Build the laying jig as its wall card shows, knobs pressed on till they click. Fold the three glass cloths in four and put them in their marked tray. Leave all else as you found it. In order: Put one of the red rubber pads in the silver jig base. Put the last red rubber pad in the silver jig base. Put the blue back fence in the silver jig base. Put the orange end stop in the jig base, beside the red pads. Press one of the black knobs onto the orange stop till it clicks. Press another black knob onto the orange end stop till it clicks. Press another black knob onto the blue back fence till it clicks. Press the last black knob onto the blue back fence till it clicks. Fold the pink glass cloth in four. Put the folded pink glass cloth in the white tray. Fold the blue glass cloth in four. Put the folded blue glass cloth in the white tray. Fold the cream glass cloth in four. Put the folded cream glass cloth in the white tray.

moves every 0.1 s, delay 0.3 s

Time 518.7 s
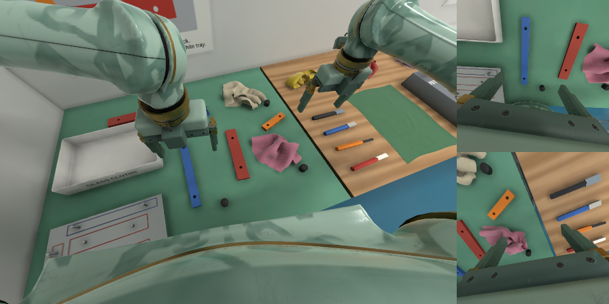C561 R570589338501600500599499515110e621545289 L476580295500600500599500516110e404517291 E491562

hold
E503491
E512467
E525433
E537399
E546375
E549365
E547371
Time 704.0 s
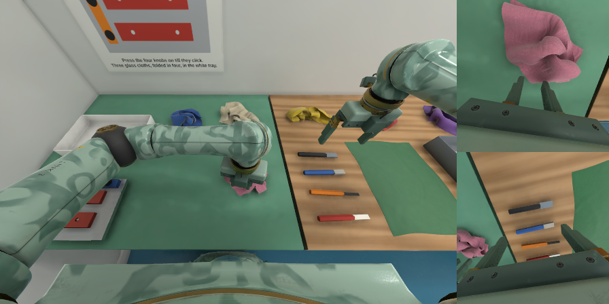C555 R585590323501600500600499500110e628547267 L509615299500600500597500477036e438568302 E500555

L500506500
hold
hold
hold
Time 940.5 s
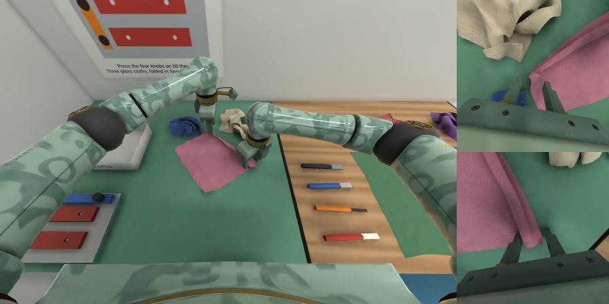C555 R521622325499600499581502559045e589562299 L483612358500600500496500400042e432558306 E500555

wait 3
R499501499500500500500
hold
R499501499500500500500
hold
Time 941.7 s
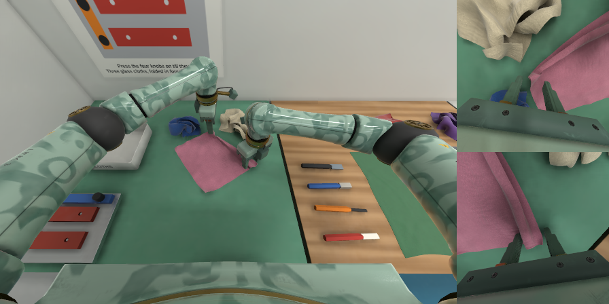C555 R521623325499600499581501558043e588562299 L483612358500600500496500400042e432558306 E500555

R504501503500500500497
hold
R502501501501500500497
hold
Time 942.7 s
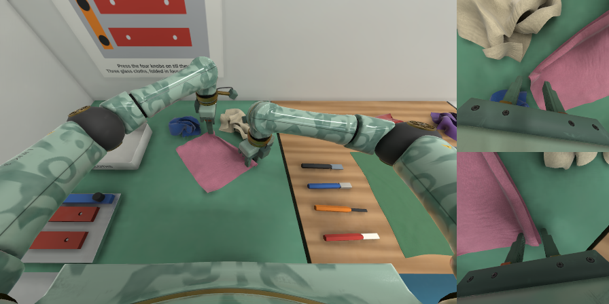C555 R522623326498600499581502558033e589562299 L483612358500600500496500400042e432558306 E500555

R506501503500500500497
R506501504
R506502503501500500497
R505502503501500499500
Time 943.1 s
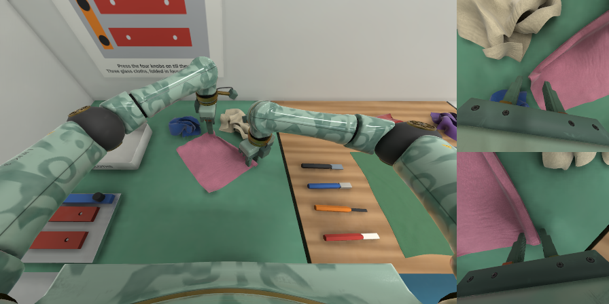C555 R523623326499600499581502559029e590562299 L483612358500600500496500400042e432558306 E500555

R503501502500500499497
R502501501
R502501500501500499497
hold
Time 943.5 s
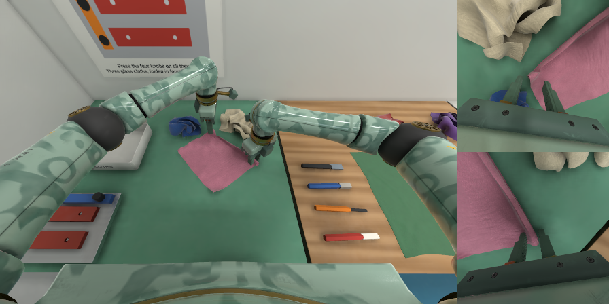C555 R524623327498600499581502559024e591561298 L483612358500600500496500400042e432558306 E500555

R501501500500500500497
hold
R501501500500500500497
hold
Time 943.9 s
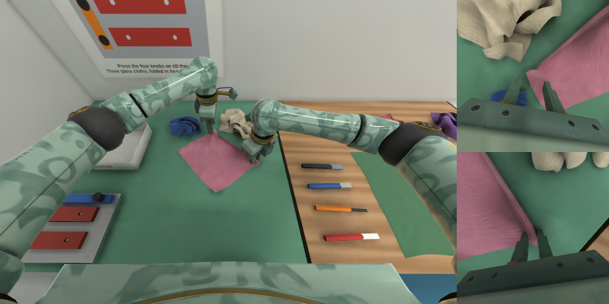C555 R525622327499600499581501559019e591561298 L483612358500600500496500400042e432558306 E500555

hold
L500502500
L500506500
L501510499
L501512499
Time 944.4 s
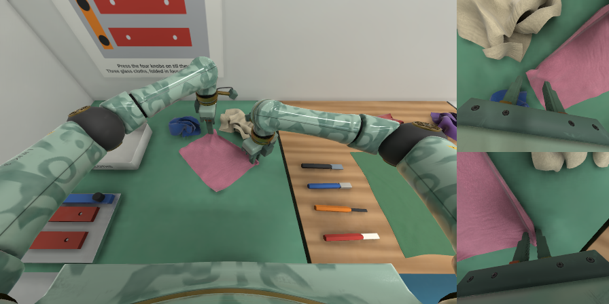C555 R525622327498600499581502559014e591561298 L483612358500600500496500400042e432558306 E500555

L501513500
L501513500
L501510500
L500507500
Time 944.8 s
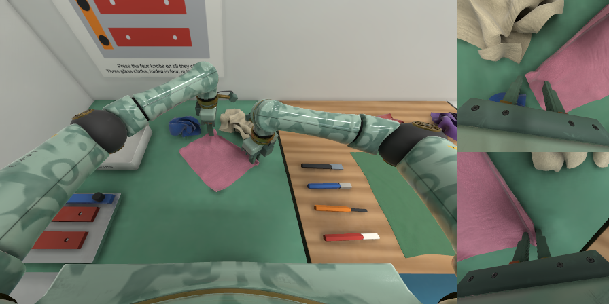C555 R525622327498600499581502559014e591561298 L483615358500600500496500400042e433560306 E500555

L500504500
hold
hold
hold
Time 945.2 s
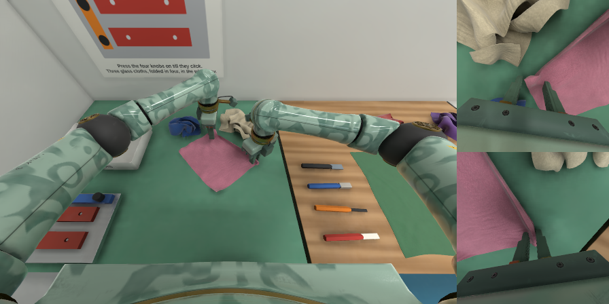C555 R525622327498600499581502559014e591561298 L483620358500600500496500400042e434562305 E500555

L500499499500500500497
hold
hold
L500500500500500500497
hold
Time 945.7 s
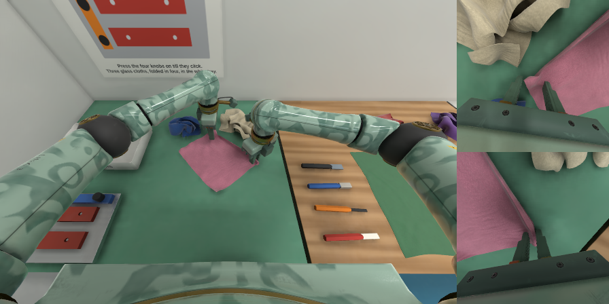C555 R525622327498600499581502559014e591561298 L483620358500600500496500400039e434562305 E500555

L500500500500500500497
hold
L501499500500500500497
hold
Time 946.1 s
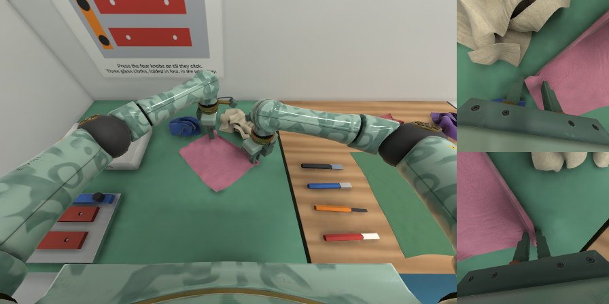C555 R525622327498600499581502559014e591561298 L483620358500600500496500400033e434562305 E500555

L500499499500500500497
hold
L500500500500500500497
hold
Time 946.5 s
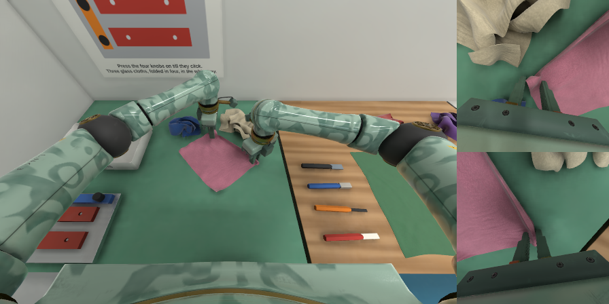C555 R525622327498600499581502559014e591561298 L483620358500600500496500400027e434562305 E500555

L500500500500500500497
hold
L500499499500500500497
hold
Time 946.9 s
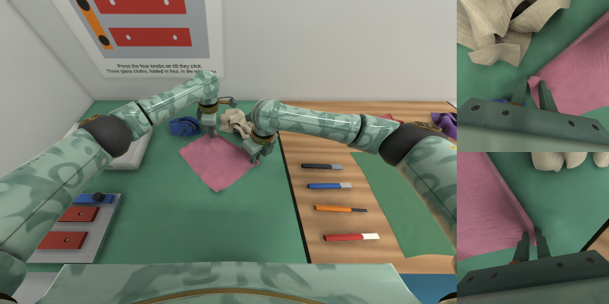C555 R525622327498600499581502559014e591561298 L483620358500600500496500400021e434562305 E500555

L500500500500500500497
L500500500
L501500500500500500497
hold
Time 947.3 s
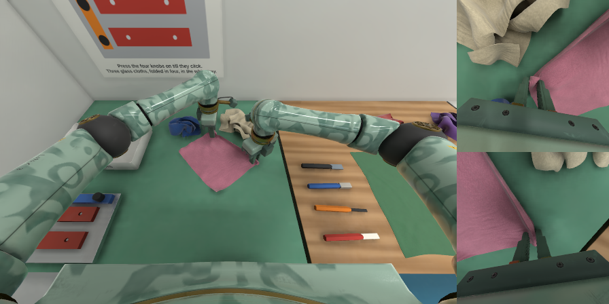C555 R525622327498600499581502559014e591561298 L483620358500600500496500400015e434562305 E500555

L500499500500500500497
hold
L500499500500500500497
L500500499
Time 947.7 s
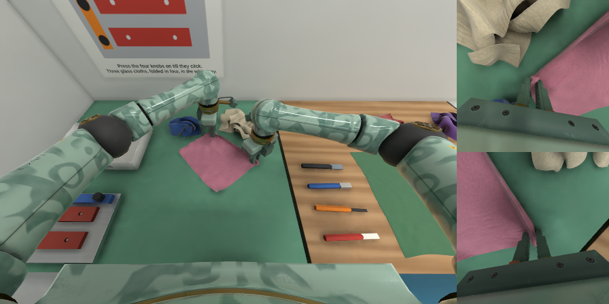C555 R525622327498600499581502559014e591561298 L483620358500600500496500400008e434562305 E500555

hold
hold
hold
hold
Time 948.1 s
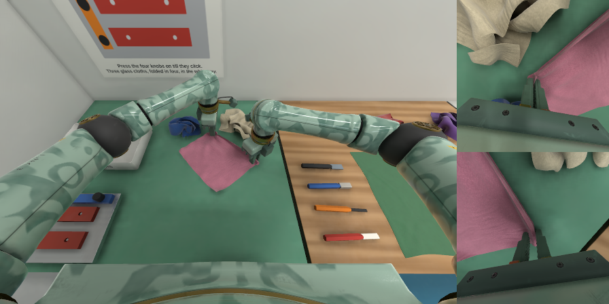C555 R525622327498600499581502559014e591561298 L483620358500600500496500400003e434562305 E500555

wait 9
R500499500501500499500 L500498500500501500500
R499496499501499498500 L499496500500503500500
R497492497501499498500 L499494499501505500500
R496489496501499498497 L498493498501507500500
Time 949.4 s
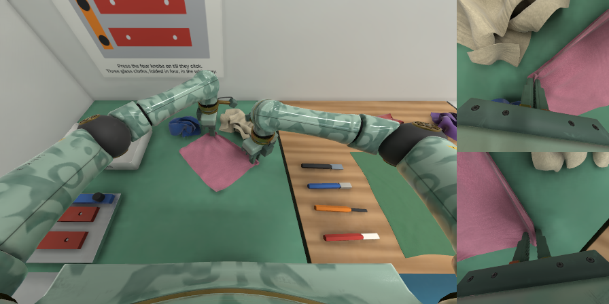C555 R525622327498600499581502559014e591561298 L483620358500600500496500400003e434562305 E500555

R496487495501499498496 L498493498500507500500
R495487495501499498500 L498493499500507500500
R495488496501499499497 L498494499500507500500
R496492496501498499500 L498495499500506500500
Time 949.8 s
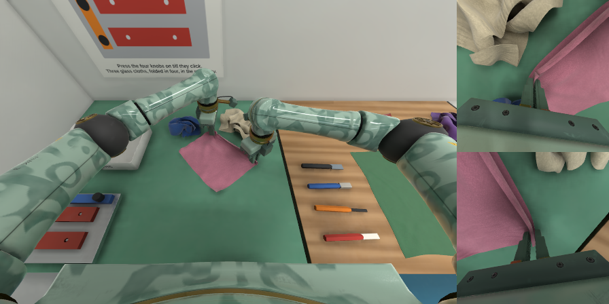C555 R524620327501600500580499559010e590559299 L483618358500600501489501401003e432562305 E500555

L499497499
R499499499
hold
R500500499500500500540
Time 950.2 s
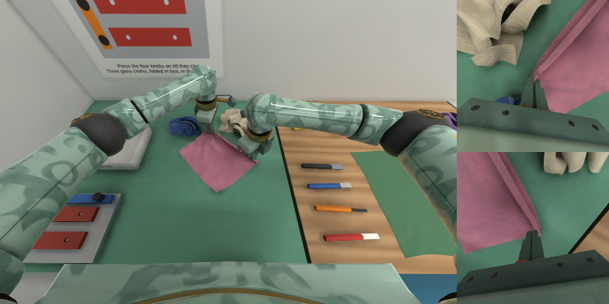C555 R522615325503600502579497561000e589556301 L482616357500600500480500402003e431561305 E500555

hold
hold
R500499500
R501499500
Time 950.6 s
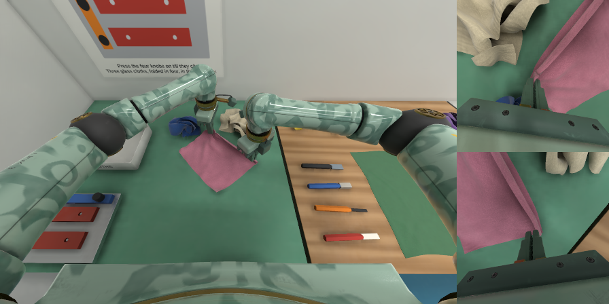C555 R522615325503600502579496561018e588556301 L482616357500600500479500402003e431561305 E500555

R503499502499499501500
R505500503499498502500
R505504503499497502500
R504508502499498502500
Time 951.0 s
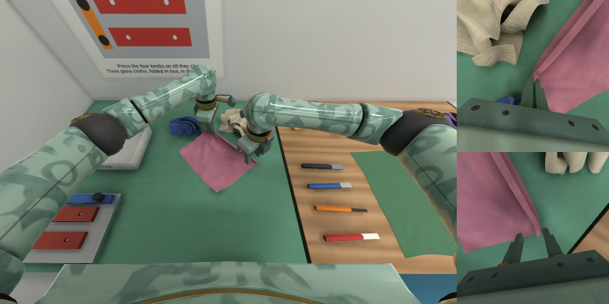C555 R522615325503600502579497561040e588556301 L482616357500600500479500402003e431561305 E500555

R502511501
R501512500
R500510499
R500507499
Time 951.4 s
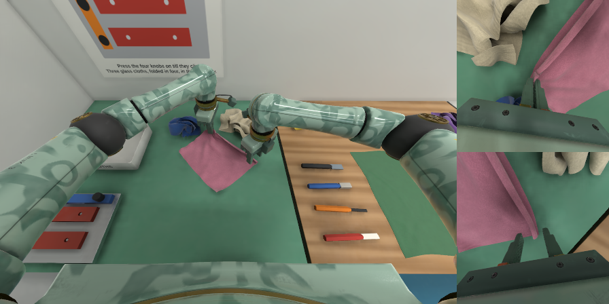C555 R524617326500600500577500564040e590558300 L482616357500600500479500402003e431561305 E500555

hold
hold
hold
R500499500500500500497
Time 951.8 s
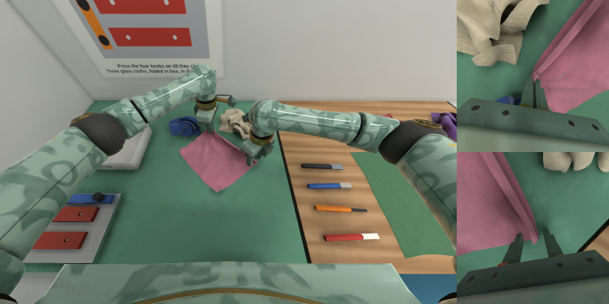C555 R524621326500600500577500564040e590560299 L482616357500600500479500402003e431561305 E500555

hold
R500500500500500500497
hold
R499499499500500500497
R499499499
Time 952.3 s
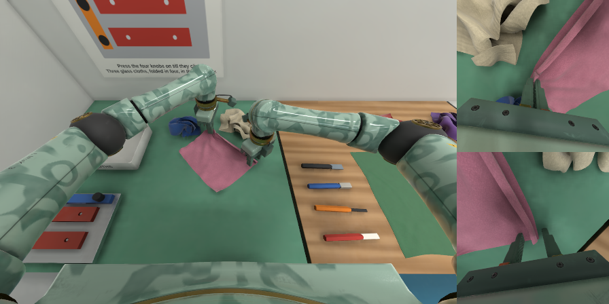C555 R524621326500600500577500564037e590560299 L482616357500600500479500402003e431561305 E500555

R500499499500500500497
hold
R500500500500500500497
R500500500
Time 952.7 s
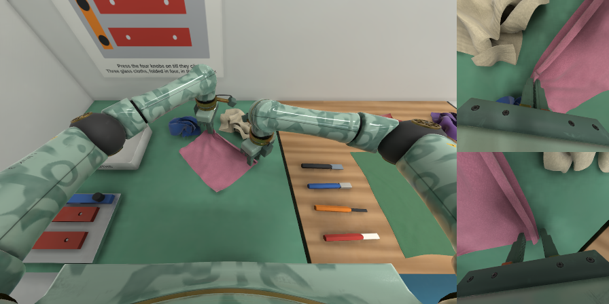C555 R524621326500600500577500564031e590560299 L482616357500600500479500402003e431561305 E500555

R500500499500500500497
R500499499
R500499499500500500497
hold
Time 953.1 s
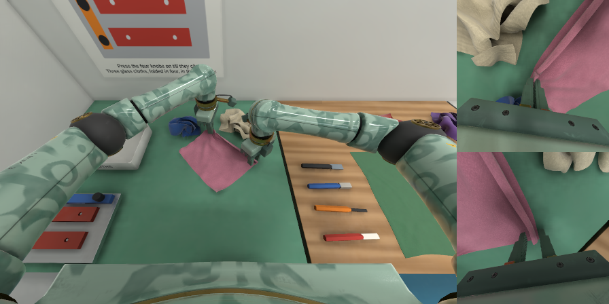C555 R524621326500600500577500564025e590560299 L482616357500600500479500402003e431561305 E500555

R500500500501500500497
hold
R500499499500500500497
R500499499
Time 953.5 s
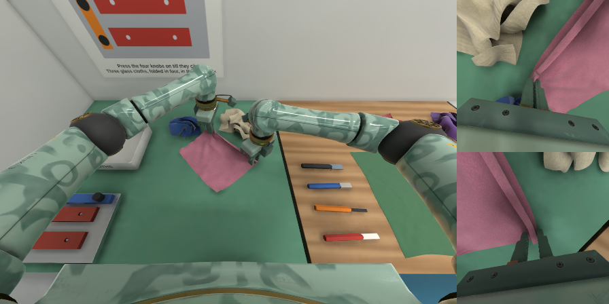C555 R524621326500600500577500564019e590560299 L482616357500600500479500402003e431561305 E500555

R500499500500500500497
R500500500
R500500499500500500497
hold
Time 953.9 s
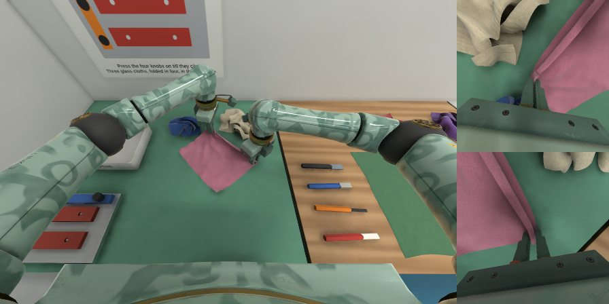C555 R524621326500600500577500564013e590560299 L482616357500600500479500402003e431561305 E500555

R501501499500500500497
hold
R501502500
hold
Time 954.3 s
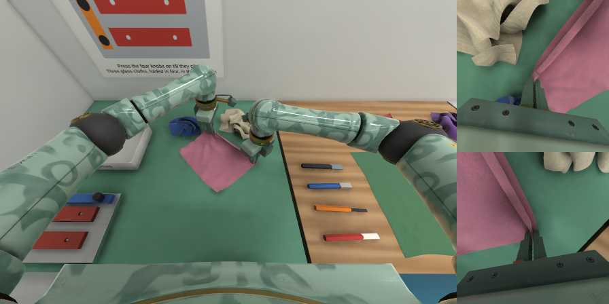C555 R524621326500600500577500564005e590560299 L482616357500600500479500402003e431561305 E500555

hold
R502502500500500499508
hold
hold
hold
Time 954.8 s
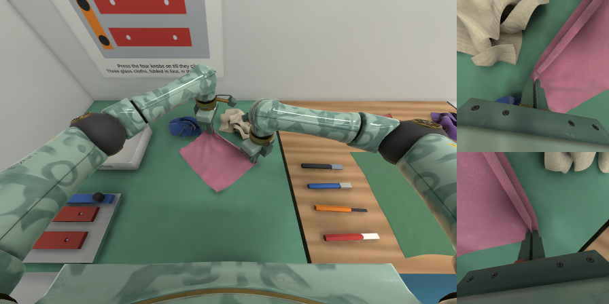C555 R523621326499600500577501564002e590560299 L482616357500600500479500402003e431561305 E500555

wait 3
R500499499 L500499499500502500500
R499496498501500499500 L499498499500503500500
R497492497501500498500 L499497499501505500500
R496489496501500498500 L498496498501506500500
R495488495 L498496497501507500500
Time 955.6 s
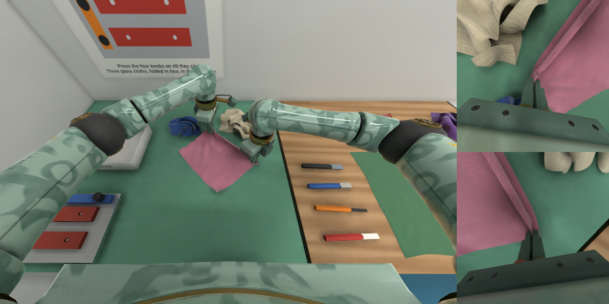C555 R523621326500600500577500564002e590560299 L482616357500600500477500403003e431561305 E500555

R494488495501500499500 L498496498501507500500
R494489495501499498500 L497496498501506500500
R493490494502499497500 L497496497501506499500
R492492493 L497497497502506499500
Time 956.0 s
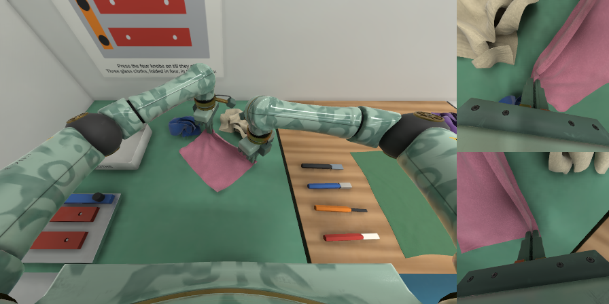C555 R522616324502600502577498564002e589557300 L481614357500600502469502405003e429561305 E500555

R492492493502500498500 L497498497502507499500
R492493492502499497500 L497498497502507499500
R491493491502499497500 L497497497502506499500
R491493491502500498500 L497497497502506498500
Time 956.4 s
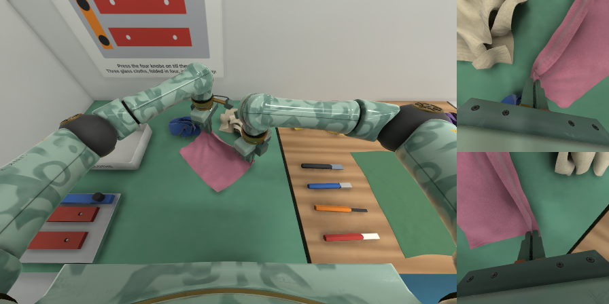C555 R519613322505600504576494564002e586554302 L480613356501600504460504408002e426561304 E500555

R492494492502500498500 L497498497502506498500
R491496492502499497500 L497499497503506499500
R490497492502499497500 L497499497503506499500
R491498491502500498500 L497499496503506498500
